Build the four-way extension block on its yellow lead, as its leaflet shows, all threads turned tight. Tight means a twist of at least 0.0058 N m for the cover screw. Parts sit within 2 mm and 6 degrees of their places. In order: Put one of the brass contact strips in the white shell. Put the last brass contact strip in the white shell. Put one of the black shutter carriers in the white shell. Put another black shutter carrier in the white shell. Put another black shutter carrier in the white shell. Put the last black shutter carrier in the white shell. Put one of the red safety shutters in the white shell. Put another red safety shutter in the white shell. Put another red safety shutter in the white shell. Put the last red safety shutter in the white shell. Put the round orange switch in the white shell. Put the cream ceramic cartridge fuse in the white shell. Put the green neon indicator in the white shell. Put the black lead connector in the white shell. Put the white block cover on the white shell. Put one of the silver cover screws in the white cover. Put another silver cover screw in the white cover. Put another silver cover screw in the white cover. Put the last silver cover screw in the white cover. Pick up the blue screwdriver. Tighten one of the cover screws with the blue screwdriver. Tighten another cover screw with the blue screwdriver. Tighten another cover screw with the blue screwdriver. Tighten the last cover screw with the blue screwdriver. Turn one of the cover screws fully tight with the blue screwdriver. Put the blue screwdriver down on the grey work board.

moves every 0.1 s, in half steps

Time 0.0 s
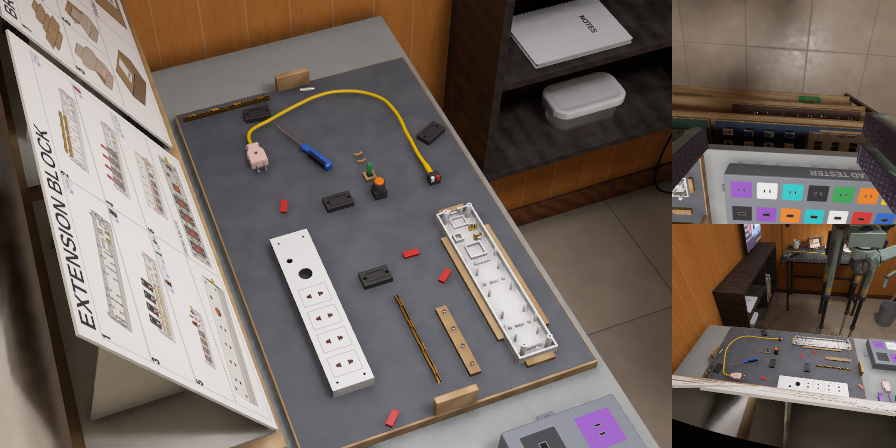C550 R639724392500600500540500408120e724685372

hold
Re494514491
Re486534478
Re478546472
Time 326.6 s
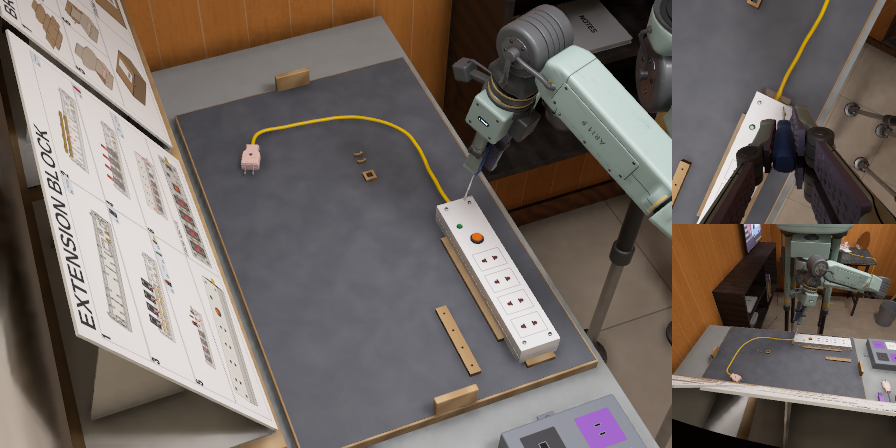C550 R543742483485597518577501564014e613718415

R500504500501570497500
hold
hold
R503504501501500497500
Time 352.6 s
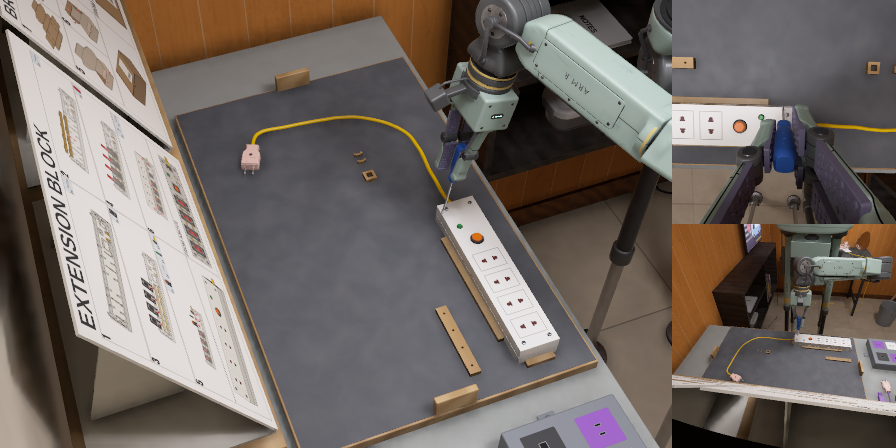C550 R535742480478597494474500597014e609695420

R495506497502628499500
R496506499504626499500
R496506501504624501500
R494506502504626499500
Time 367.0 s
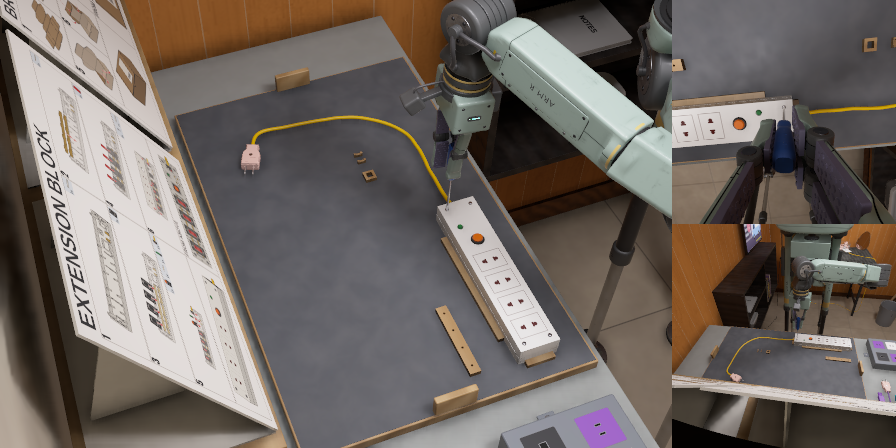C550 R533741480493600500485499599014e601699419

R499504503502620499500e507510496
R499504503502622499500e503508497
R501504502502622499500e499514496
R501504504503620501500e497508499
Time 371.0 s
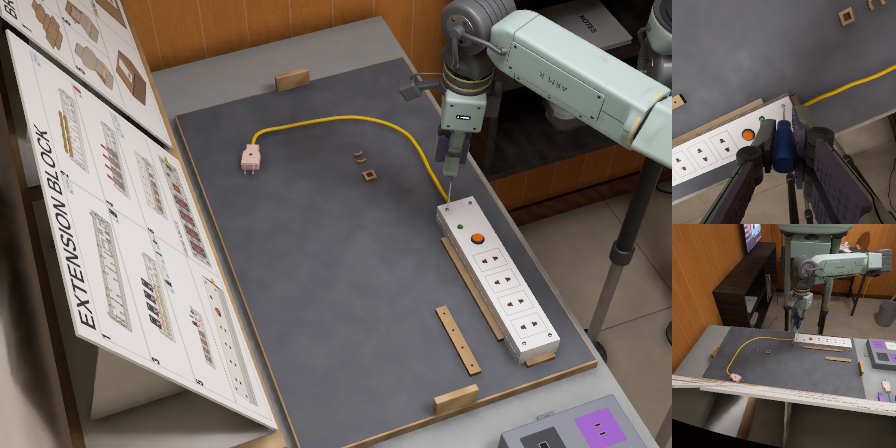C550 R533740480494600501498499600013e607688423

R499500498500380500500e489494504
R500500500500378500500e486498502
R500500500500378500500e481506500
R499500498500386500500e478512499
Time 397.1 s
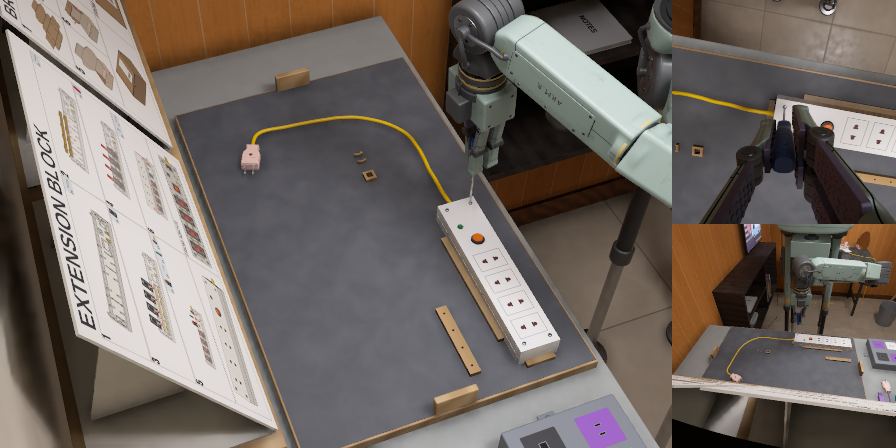C550 R543741484505600503540501408014e603698420

R499504498499618498500e491486505
R499504498499620498500e484504501
R499504498500614500500
R499504498500570500500
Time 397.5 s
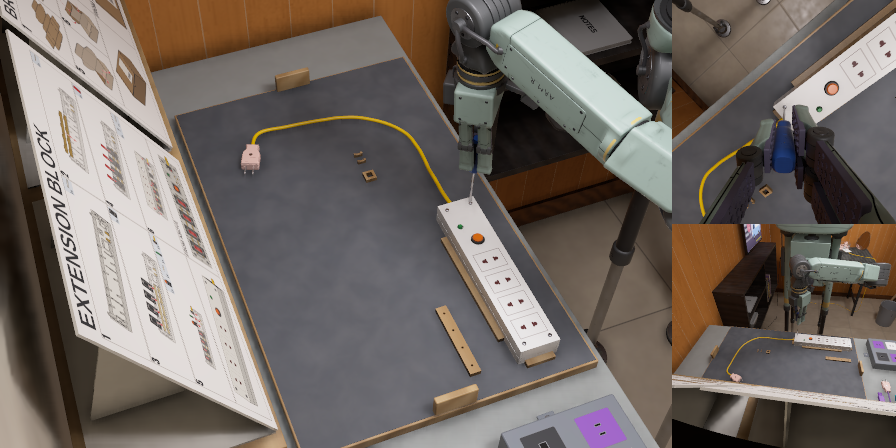C550 R543741483506600498459500409014e599700420

R500504500500528500500
hold
hold
R500498500500492500500
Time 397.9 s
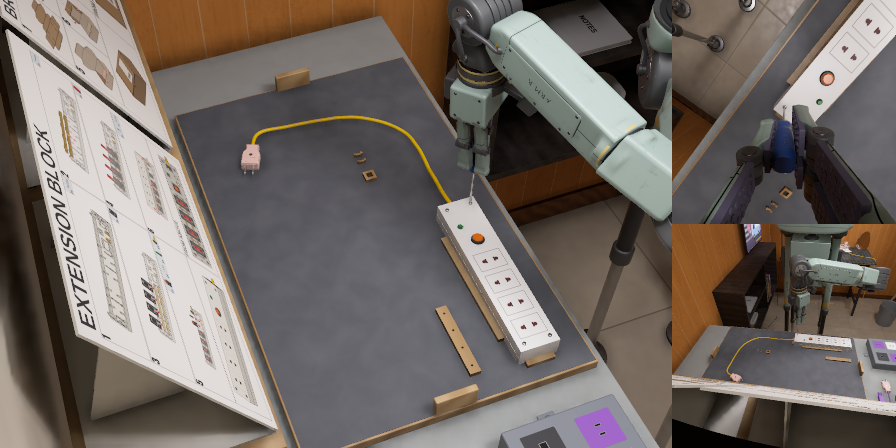C550 R543741483505600497448500414014e598702419

R500494500500478500500e509480503
R500494500500446500500
R500494500500414500500e532452508
R501496502502390499500
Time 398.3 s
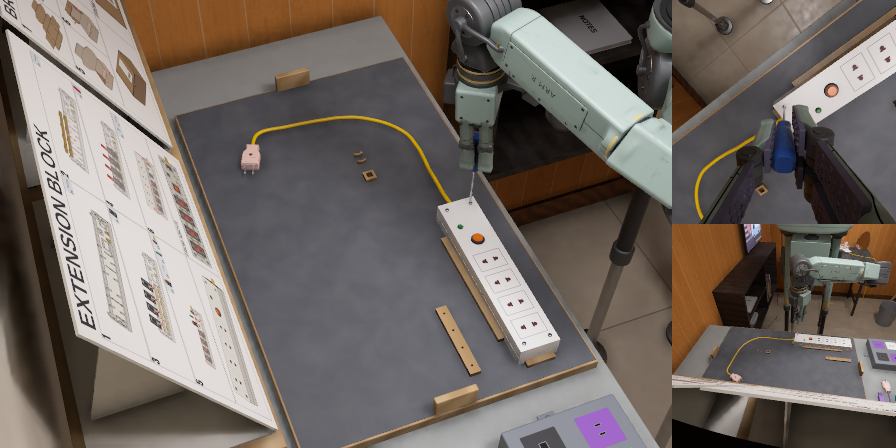C550 R543740483506600499481500402014e601696420

R501498502500378500500
R501500502500376500500e533466510
R499500503501382502500e518500498
R498500501501410502500e511510494
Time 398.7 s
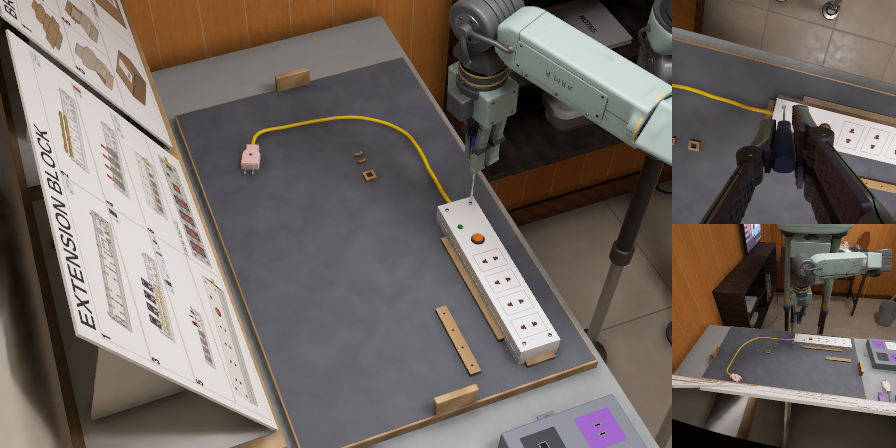C550 R543740484504600504564500423014e608689422

R499500498500442500500
R500500500500456500500e509492503
R498500501500460500500e501508497
R498500501500460500500e501510496
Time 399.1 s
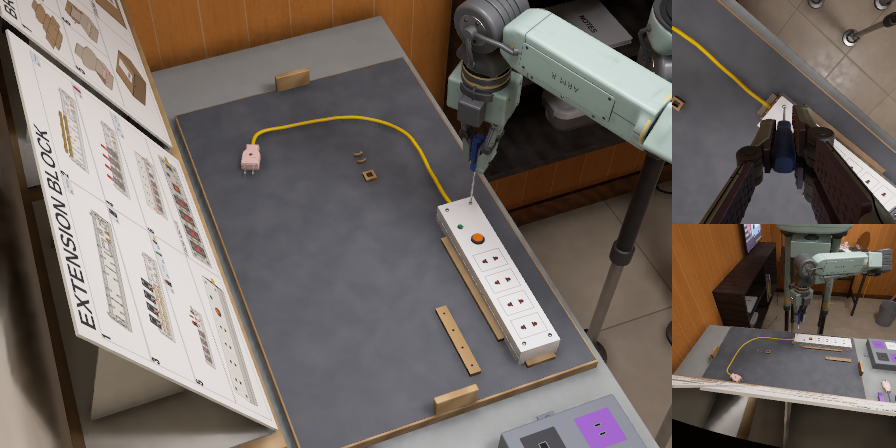C550 R543740484502600505588501452014e609689422

R500500500500456500500
R501500502500430500500e511492503
R500500500500400500500e513498500
R497500499500382500500e516492503
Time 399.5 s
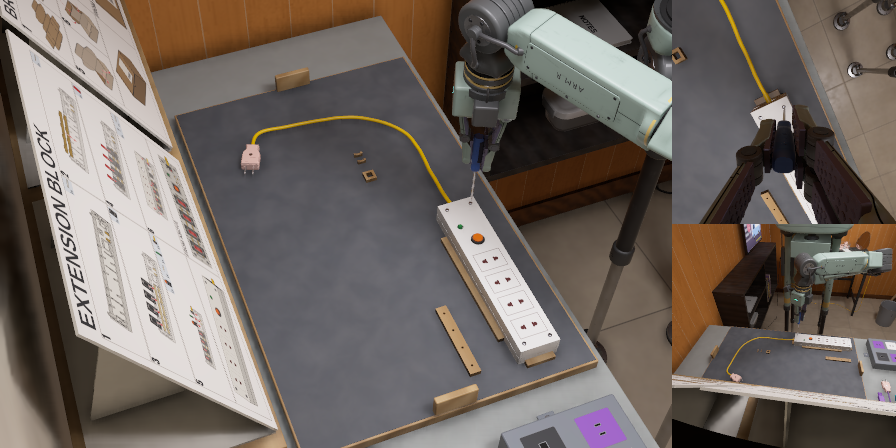C550 R543740484500600506600500500014e611689422

R498500501500384500500e513492502
R498500501500404500500e509492503
R500500500501434502500e504502499
R500500500500454500500e496510495
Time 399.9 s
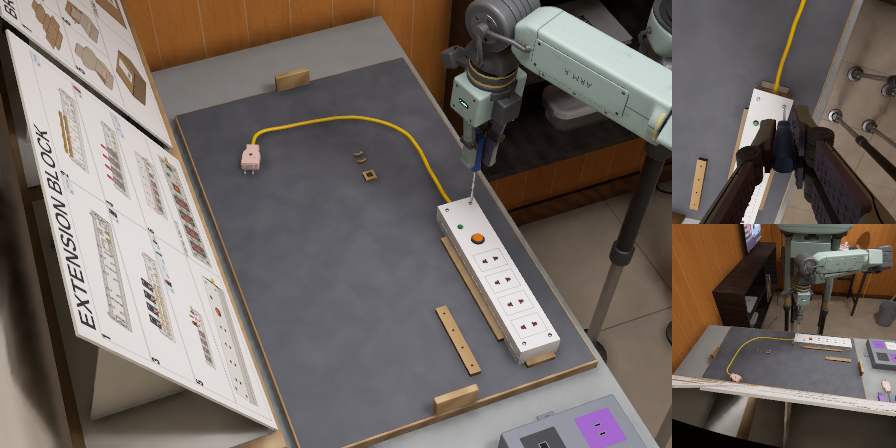C550 R542740484496600504578501562014e613687423

R500500500500460500500
R498500501500460500500e503492503
R500500500500460500500e497504499
R499500498500442500500e495506497
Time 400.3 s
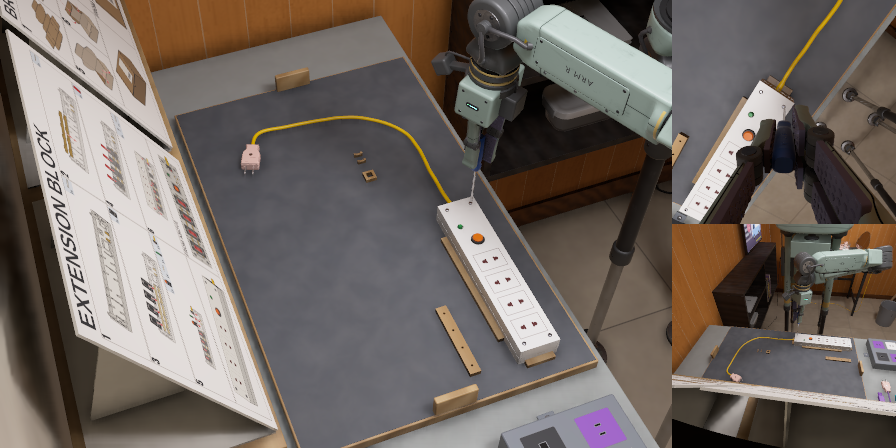C550 R542740484494600503557501582014e613687422

R499500498500412500500e496498501
R500498500500390500500e492494503
R500500500500380500500e485498501
R499500498500378500500e483500499
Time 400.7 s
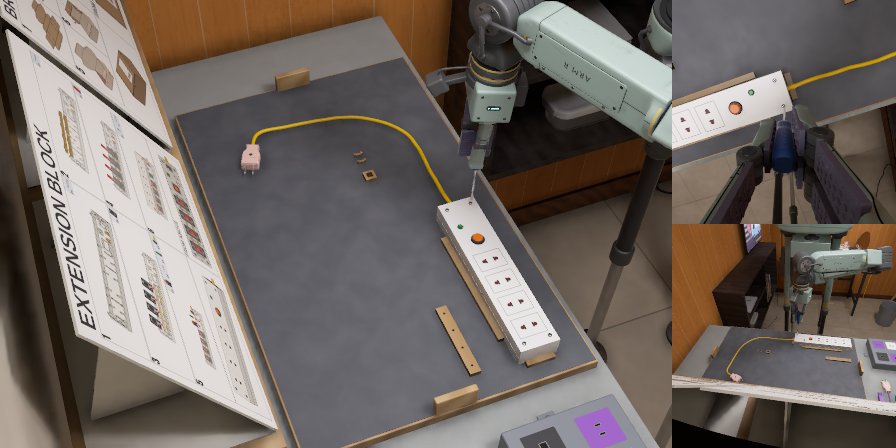C550 R542740484494600499488501599014e611687423

R499502498500380500500e482500502
R499500498500382500500e478508499
R499502498500402500500e480508498
R499504498500430500500
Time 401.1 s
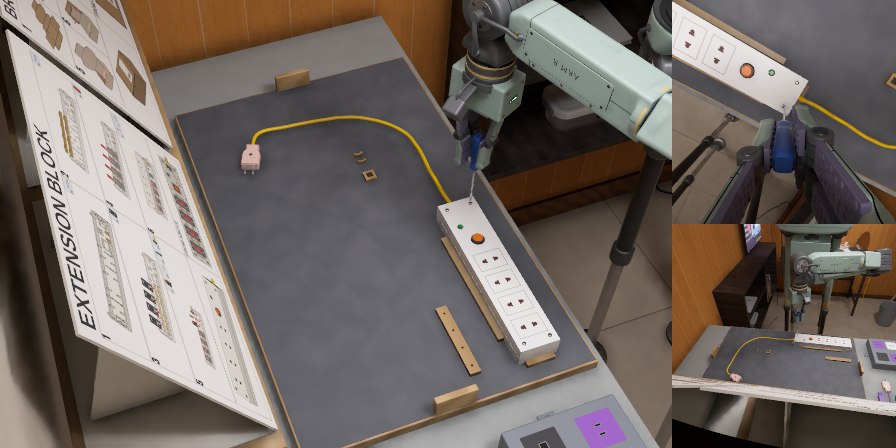C550 R542740483497600495420500560014e607688422

R500504500500466500500
R502504499
R504504499500498500500
R503502497
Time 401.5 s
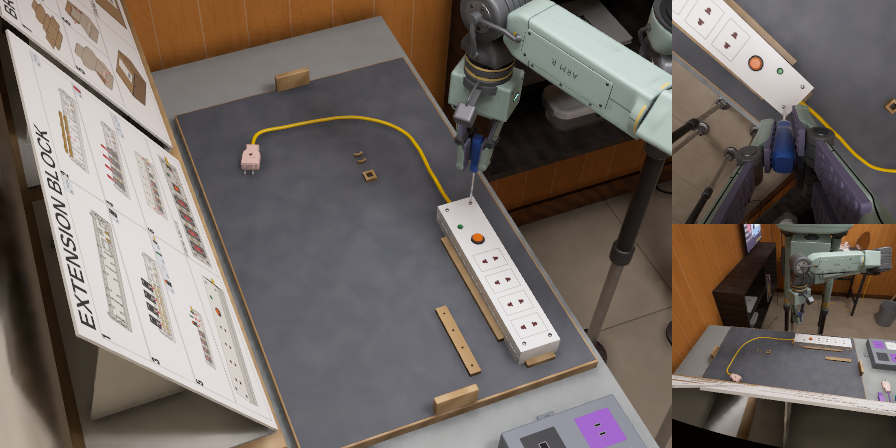C550 R542741483497600494412500547014e608687423

R504502499
R504502499500518500500
R502502499500552500500e491538486
R498502501499586498500e486544484
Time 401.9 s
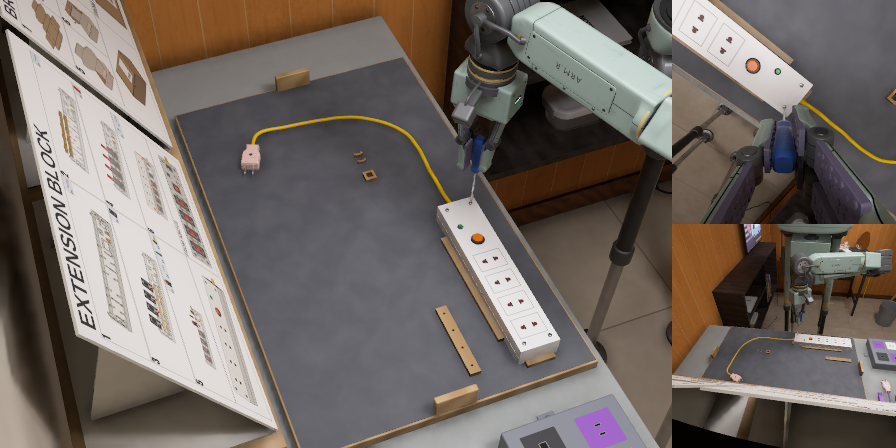C550 R543741483495600495420499561014e608690422

R496504501499608498500
R497504503499604498500
R499504503500576500500
R498504501500554500500
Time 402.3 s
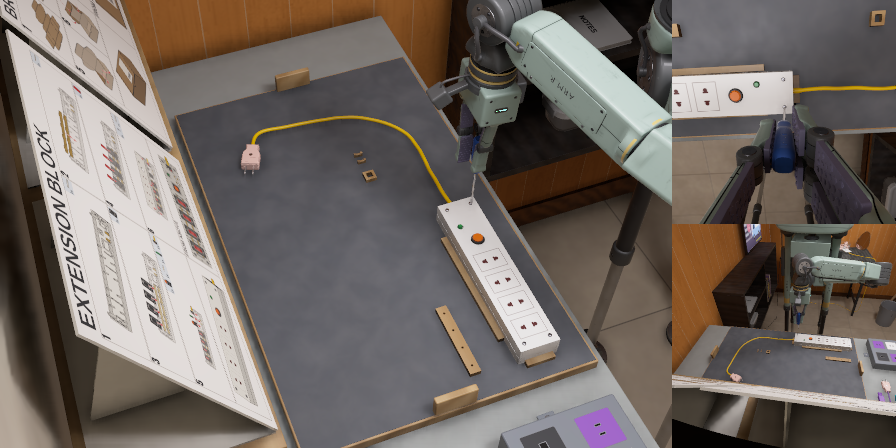C550 R542741483494600498476501597014e604700419

R500504500500544500500
R498504501500540500500e502504499
R498504501500540500500e512494498
R501504502500552500500
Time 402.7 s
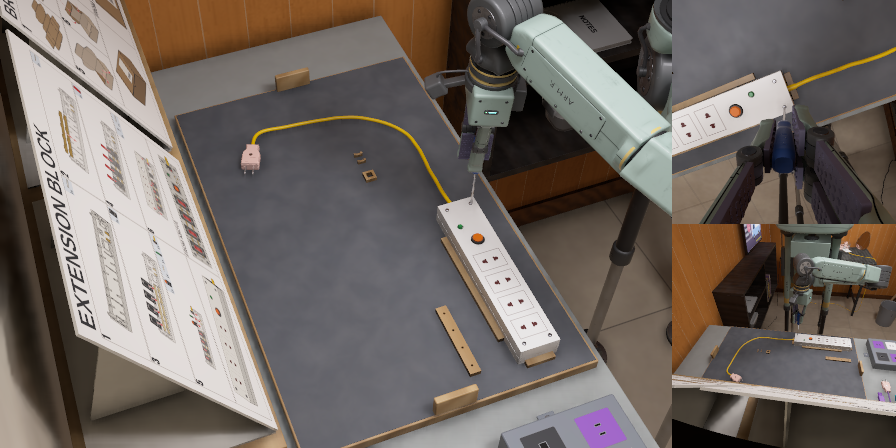C550 R542741483494600500506501600014e604702418

R501504502500584500500e501512497
R501504502500610500500e501514497
R501504502502620499500e501514497
R501504502502624499500e500504500
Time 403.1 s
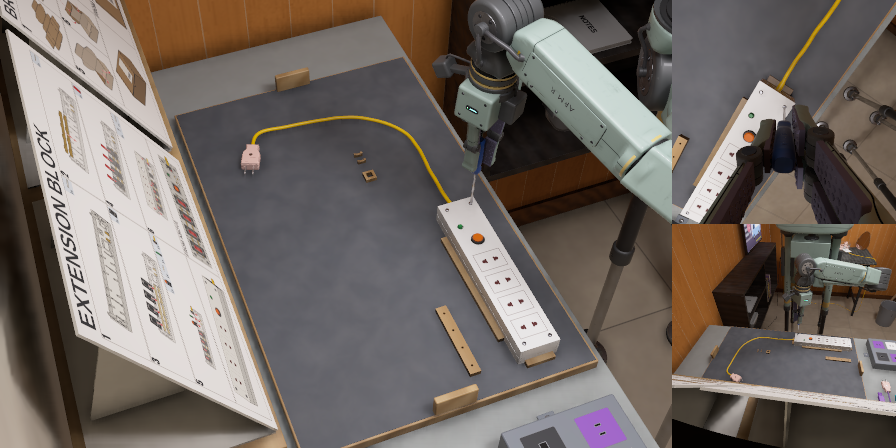C550 R542741484495600504570501572014e604705418

R501504502500626500500e501492502
R501504502500626500500e501484504
R501504502500626500500e499482504
R502504499500624500500e496484506
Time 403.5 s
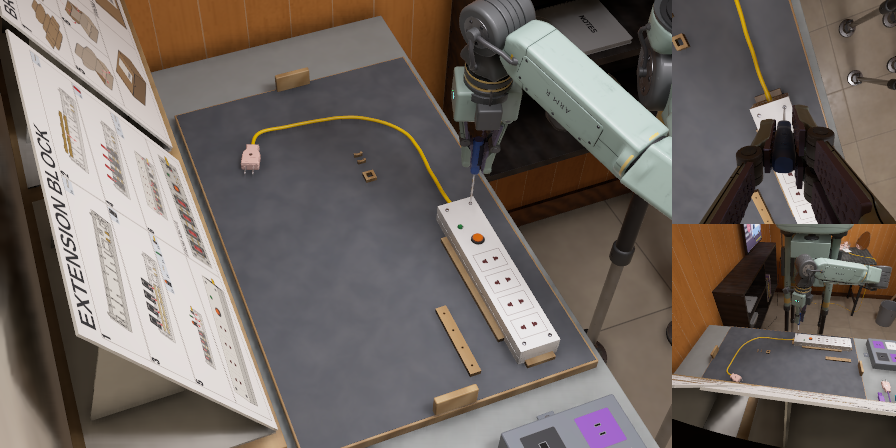C550 R542741484500600506599501489014e604702418

R502504499500624500500e493486504
R502504499500626500500e492482507
R500504500499628498500e490476508
R500504500499624498500e489482506
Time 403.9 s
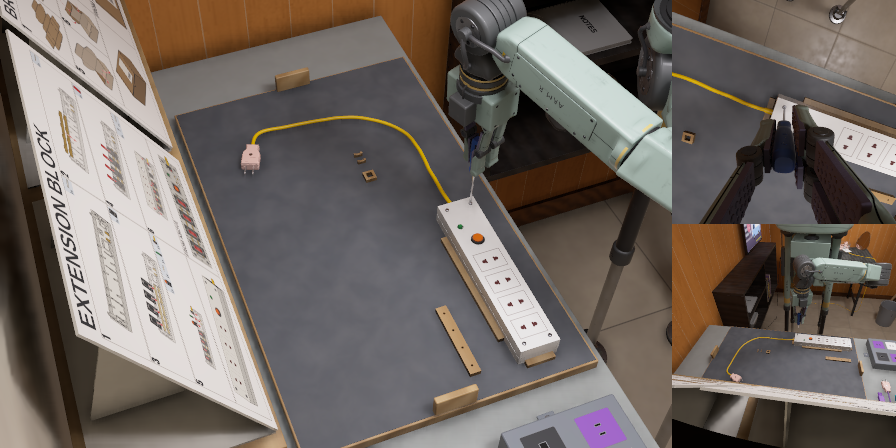C550 R543741484505600504554501416014e603699419

R500504500500626500500e487492504
R501504497500626500500e489496504
R499504498500626500500e480518498
R499504498500608500500
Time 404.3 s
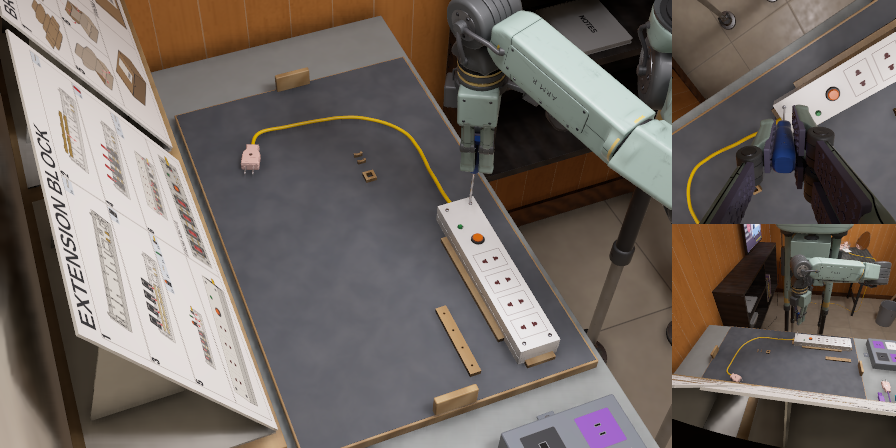C550 R543741483506600498468500405014e600699420

R500504500499560498500
R500504500500520500500
R500504500500504500500
hold
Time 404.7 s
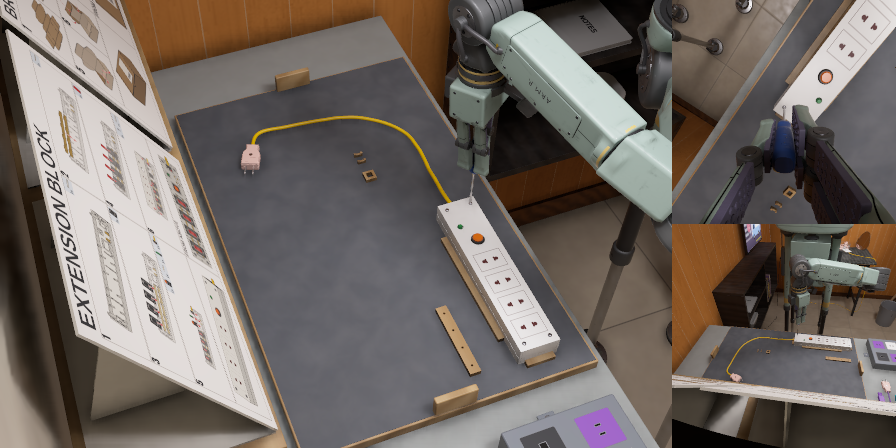C550 R543741483505600497445500417014e598702419

R500504500499498498500
R501502502499486498500
R501500502499480498500
R500494500500486500500
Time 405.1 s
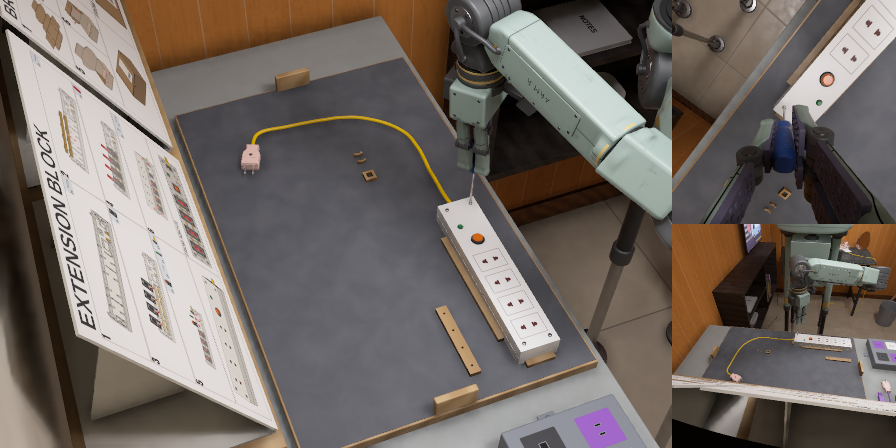C550 R543741483506600497451500413014e598701420

R498486501
R493474504
R478474511501502504500
R450486527506506511500e466492511
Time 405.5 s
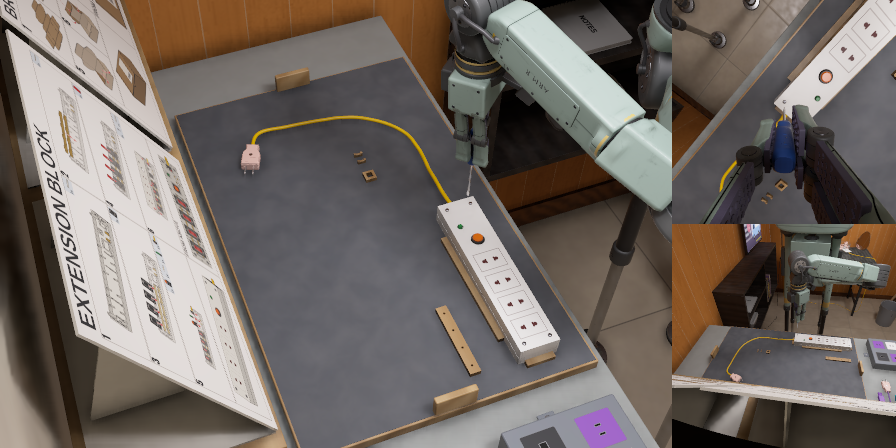C550 R541737484505600497452500412014e596699421

R423502542509510516500e449502513
R411508548511510520500
R405508550513512521500
R405508550514512523500
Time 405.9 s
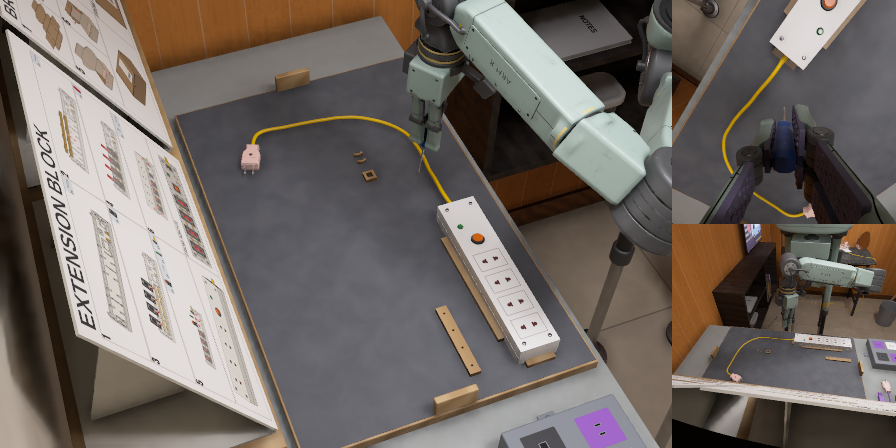C550 R524738494493600505446501416014e584700424

R404508553514512523500
R404508553514512523500
R402508554515512520500
R402510554515512520500
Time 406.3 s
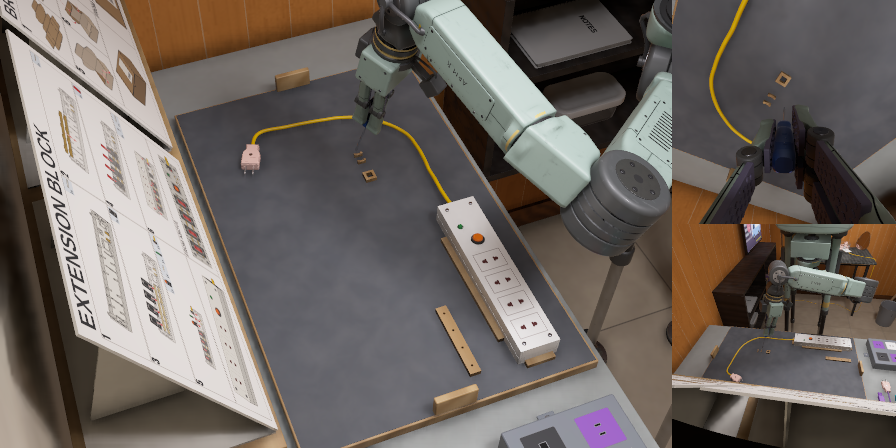C550 R504739505480597516438501421014e572706428

R404508553515512520500
R406508552516512522500
R411514548515510520500
R427526539513508515500
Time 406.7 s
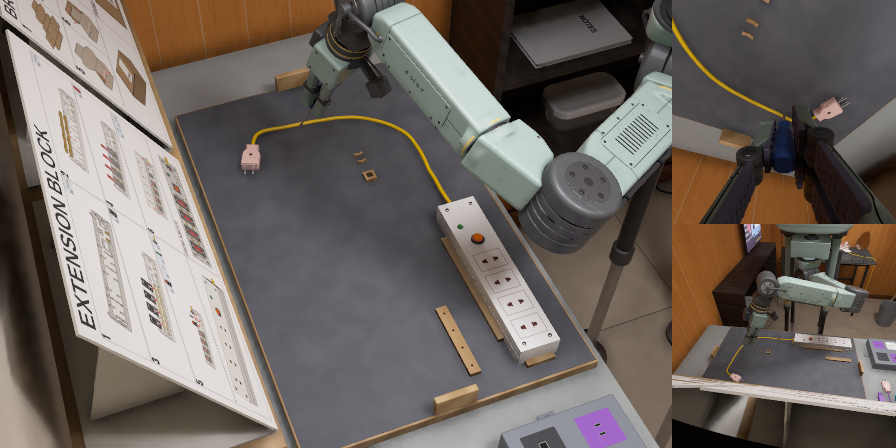C550 R485741515470591528432500427014e561712434

R450538527509506510500
R475542514504504507500
R493544504
R500538500501500502500
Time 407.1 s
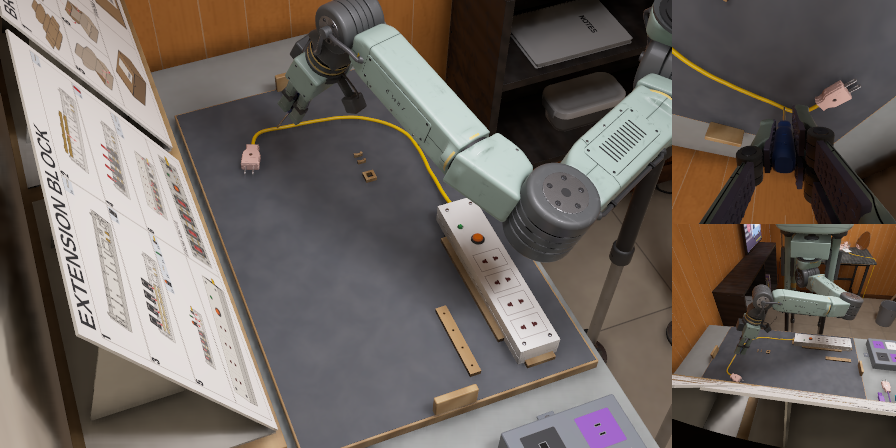C550 R478750519466588533430500429014e558719436

R501532497500500500509
R501518497
hold
R503506497497500497507
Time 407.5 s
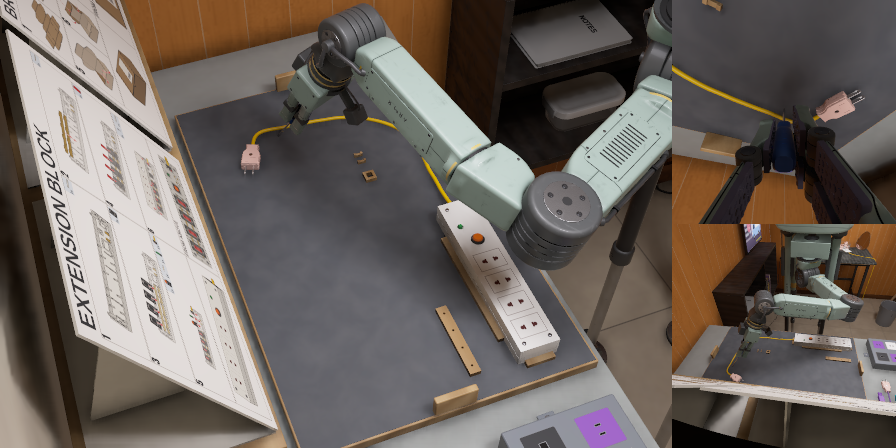C550 R478754519466588533430500429015e559721435

R506508494493500492500
R510512491490500489500
R511516490489500487500
R513518487487500487500
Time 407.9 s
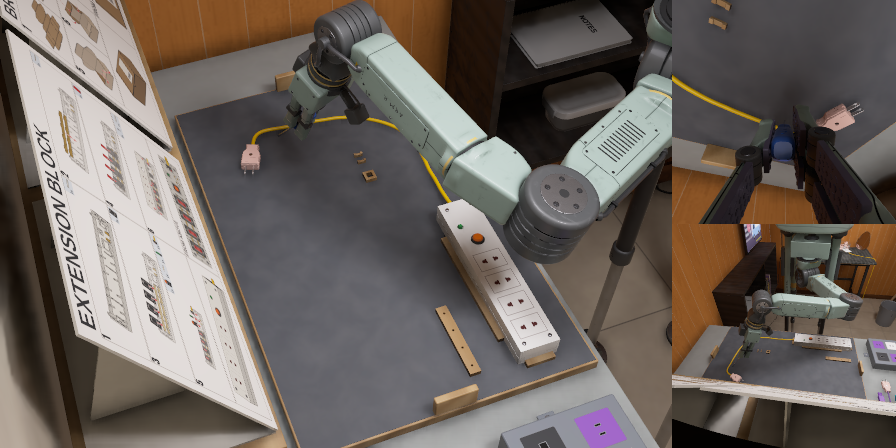C550 R480755517472592528430500429015e558719436

R511518488487500487500
R510518491487500487500
R510520491487500487500
R508522491487500487500
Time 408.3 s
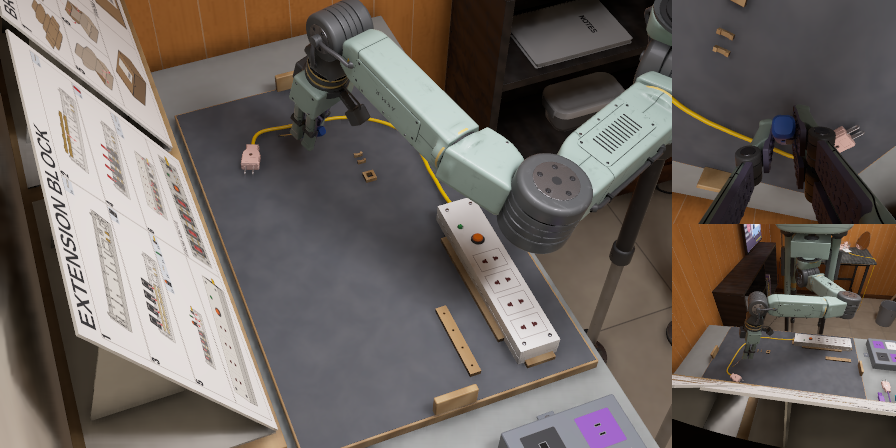C550 R482759515480596520430500429015e556716438

R506522494487500487500
R507522496487500487500
R505522496488500489500
R503524497487500487500
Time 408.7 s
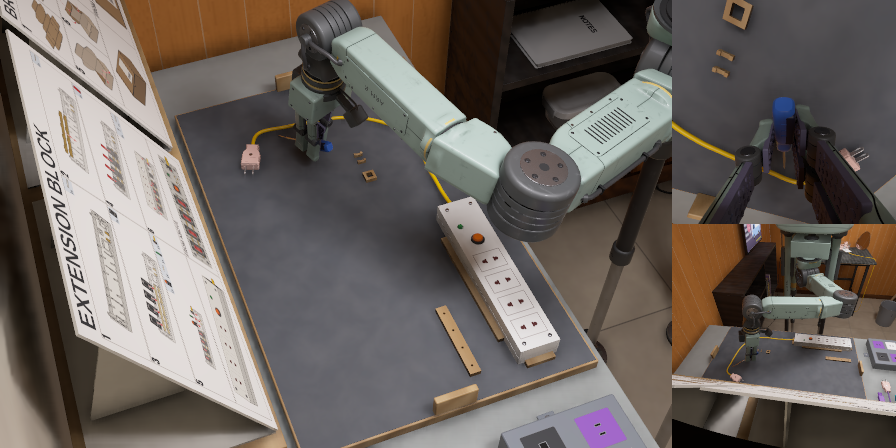C550 R484763513488599511430500429015e553714441

R501524497487500487500e478504522
R501524497487500487500e478512522
R502524499490500489500e478518522
R500520500491500490500e481522519
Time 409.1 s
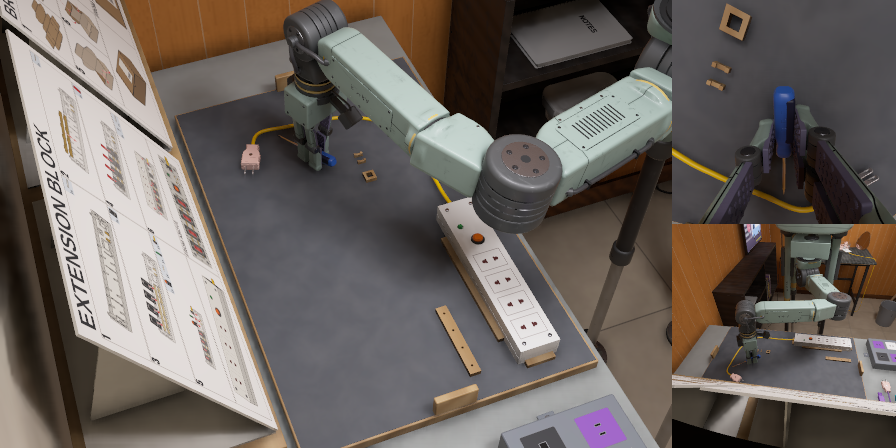C550 R484768513497600503430500429015e548716446

R500514500494500494500e487518513
R500508500e494510506
R500504500
hold
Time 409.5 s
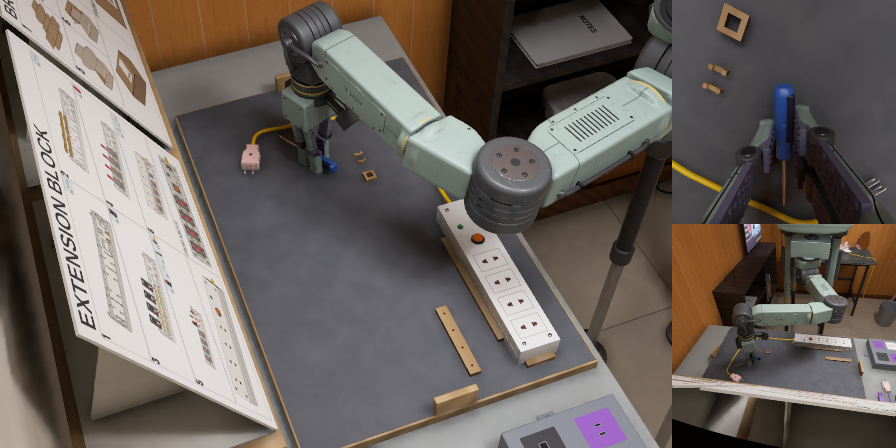C550 R484770513500600500430500429015e546719448

hold
R500500500499500498513
hold
hold
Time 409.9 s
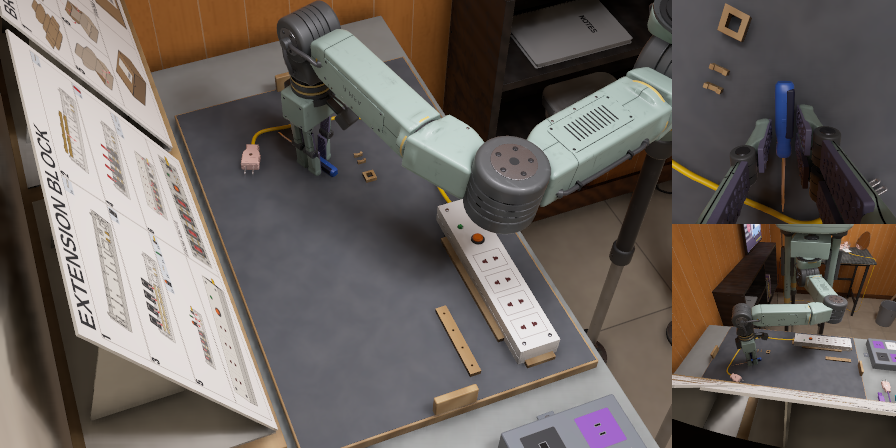C550 R484770513500600500430500429025e546719448

hold
hold
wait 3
R500486500e500504500
R498468501501500502508e497508503
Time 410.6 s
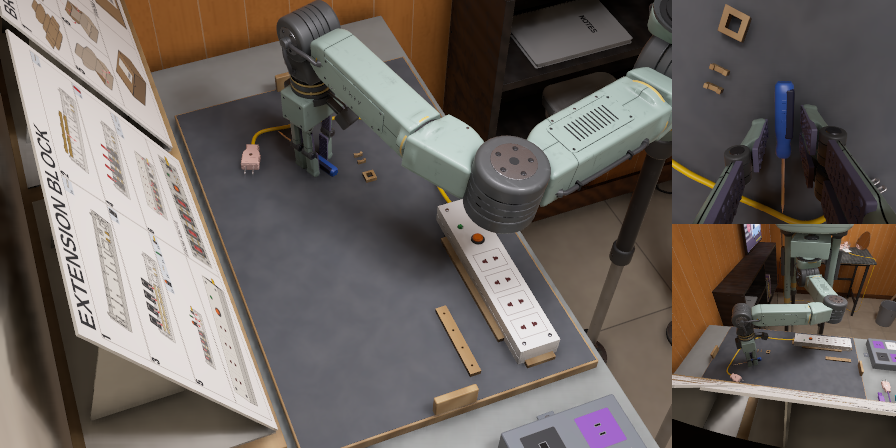C550 R484769513500600500430500429028e546719448

R500446500e492504509
R500432500500500500518e491496511
R500424500e487496517
R501422502500500500515e484502520
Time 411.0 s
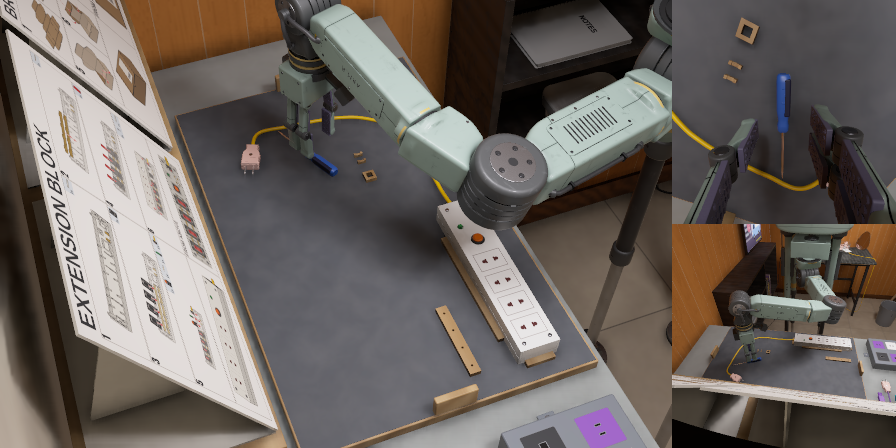C550 R484756513500600500430500429046e545719450

R500430500e479512526
R500434500500500500510e481508525
R500452500
R501466502
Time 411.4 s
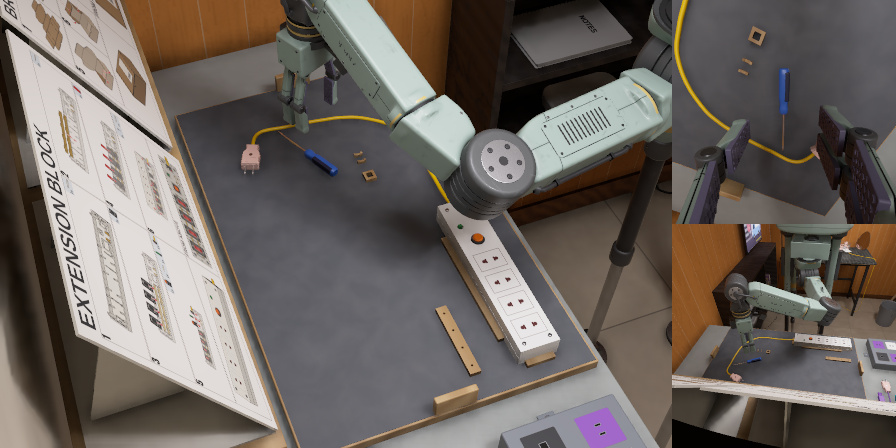C550 R484743513499600501430500429060e542720454

R500480500
hold
hold
hold
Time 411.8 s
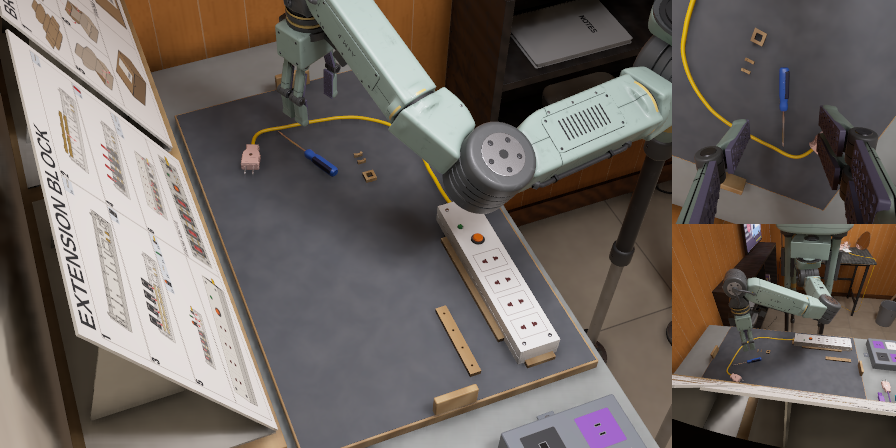C550 R484740513500600501430500429059e541718454

hold
hold
hold
hold
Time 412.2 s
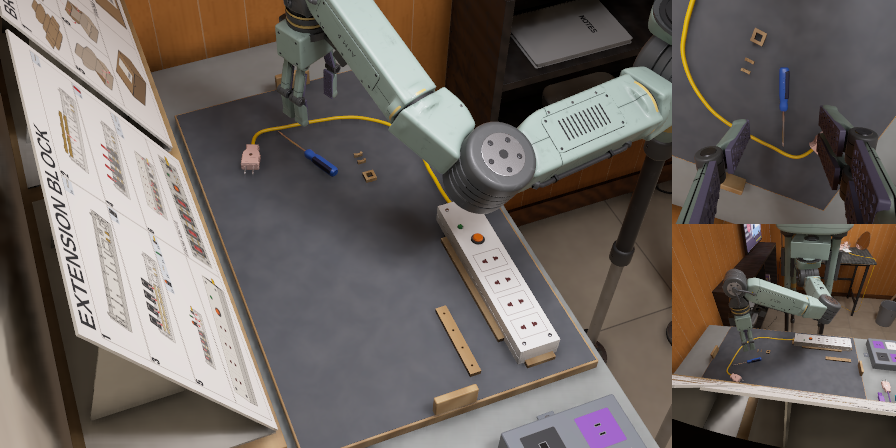C550 R484740513500600501430500429059e541718454

hold
hold
hold
hold
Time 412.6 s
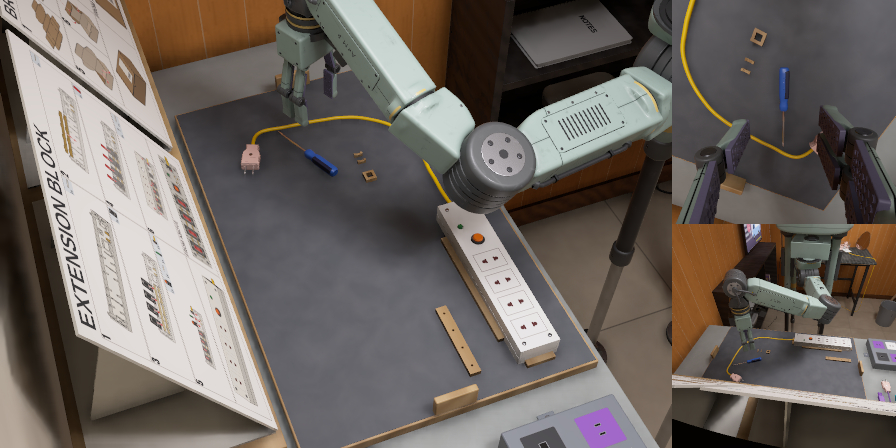C550 R484740513500600501430500429059e541718454

done
